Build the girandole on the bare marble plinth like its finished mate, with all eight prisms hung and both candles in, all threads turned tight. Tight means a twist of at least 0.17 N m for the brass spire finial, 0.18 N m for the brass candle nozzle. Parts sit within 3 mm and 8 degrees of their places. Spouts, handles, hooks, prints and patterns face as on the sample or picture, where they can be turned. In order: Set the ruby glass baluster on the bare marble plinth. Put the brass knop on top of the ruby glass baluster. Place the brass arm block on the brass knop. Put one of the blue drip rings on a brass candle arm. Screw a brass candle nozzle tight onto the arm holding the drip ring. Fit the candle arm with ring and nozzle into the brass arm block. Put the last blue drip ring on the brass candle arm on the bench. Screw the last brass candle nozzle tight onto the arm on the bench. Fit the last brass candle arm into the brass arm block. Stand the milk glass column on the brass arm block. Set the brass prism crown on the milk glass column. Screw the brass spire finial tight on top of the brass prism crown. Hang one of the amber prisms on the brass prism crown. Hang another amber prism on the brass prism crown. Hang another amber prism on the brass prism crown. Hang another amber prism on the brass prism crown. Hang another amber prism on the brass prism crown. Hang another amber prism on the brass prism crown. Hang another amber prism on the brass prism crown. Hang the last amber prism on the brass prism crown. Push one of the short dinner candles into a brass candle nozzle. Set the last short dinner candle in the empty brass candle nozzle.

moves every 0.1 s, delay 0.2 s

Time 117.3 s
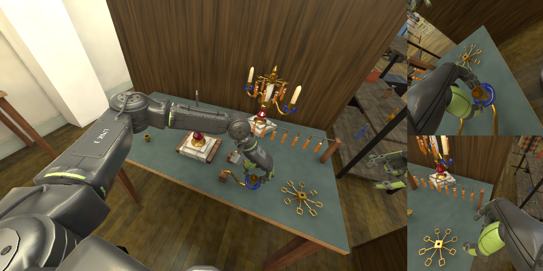C542 R618594311455587521541499591034t515513624i516580626m506543574r490540566l479539559e628567203 L544623328494600503402493517033t514477624i524429625m506429625r490460566l478461560e450556334 E524542

Re500506502 L498501498502466499500e498518500
L499497500502463499500t501500500
L499498501503458498500
L499500500503454498500
L500499499503451498500
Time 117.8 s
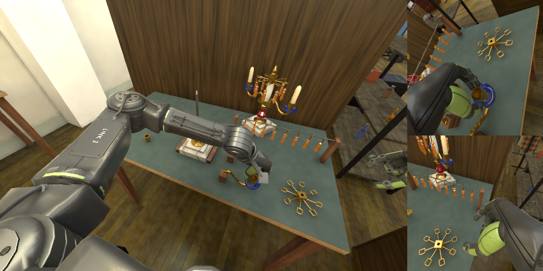C542 R618593311455587521541499591034t515513624i516580626m506543574r490540566l479539559e629567204 L543622328494600502413496451033t515477625i524429625m506429625r490460566l478461560e451558334 E524542

L500499499504451499500e543510494
L499499500503457500500
L499498500502468500500
L498499499501482500500
hold
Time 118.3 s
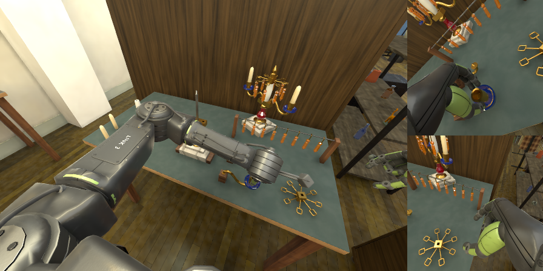C542 R618593311455587521541499591034t515513624i516580626m506543574r490540566l479539559e628567204 L543622328494600503474501403033t515477625i524429625m506429625r490460566l478461560e468564331 E524542

hold
hold
Lt501491500i497507500m498507500
Lt501484500i498508501m497511500
Lt501484500i499508501m498511499
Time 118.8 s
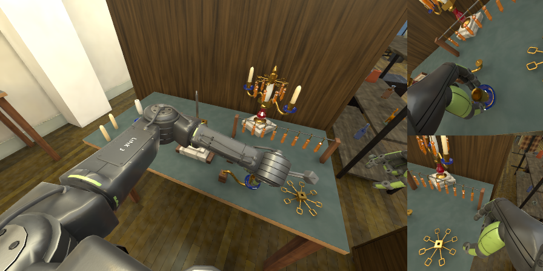C542 R618593311455587521541499591034t515513624i516580626m506543574r490540566l479539559e628567204 L543622328494600503479502402030t515476625i523431625m506431626r490460566l478461560e470564331 E524542

Lt501480497i500510499m500512497
Lt502473493i499513497m501514495
Lt502467490i499513497
hold
Lt500467489
Lt499467489m501513494
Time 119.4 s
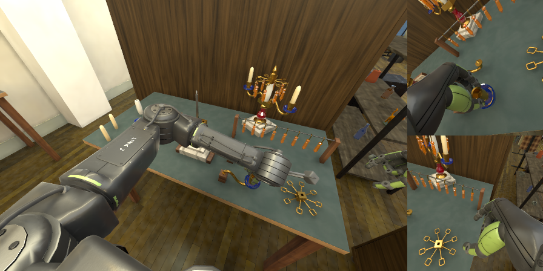C542 R618593312455587521541499591034t515513624i516580626m506543574r490540566l479539559e628567204 L543622328494600503479501402019t515470627i523434627m504439626r490460566l478461560e470564331 E524542

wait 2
L499501501500509500500e494495502
L499501501499520500500
L499501501498530501500
L499501501498537501500
L499500501498541501500e466492505
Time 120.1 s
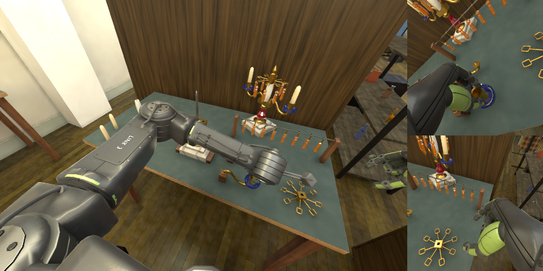C542 R618593312455587521541499591034t515513624i516580626m506543574r490540566l479539559e628567204 L543622328494600503461500408018t516470627i523434628m503439626r490460566l478461560e464562333 E524542

L500500501498542501500
L502500499497542500500
L502500498497542500500e481490501
L502499497497540500500
L502499495497537500500t503493497m500503499e497491501
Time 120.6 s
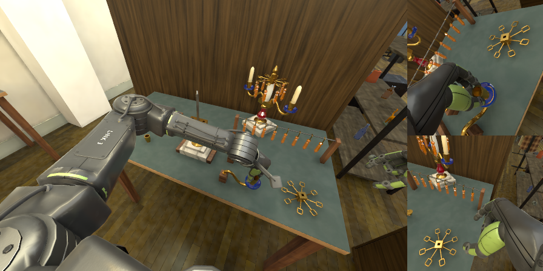C542 R619593312455587521541499591034t515513624i516580626m506543574r490540566l479539559e629567204 L543622329493600503409495458013t512467626i523433628m504446624r490460566l478461560e450557334 E524542

L501499495497535500500t506503499m500505498
L501499496497535500500t504501499i499506498m500506497
L500499498497535501500t502500500i500505499
L499499499498528500500i499507498
L498499499499514500500t500498500
